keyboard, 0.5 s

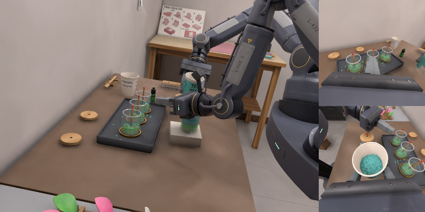R 157 345 989, -16 63 -76, -99 -9 13, 54. L 46 336 841, -76 27 60, 62 1 78, 0. Base. Camera 462, 5 39 92, 99 -12 0

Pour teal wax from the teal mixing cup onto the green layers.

R> a77 r41 w26 i16 q33 j13 x3
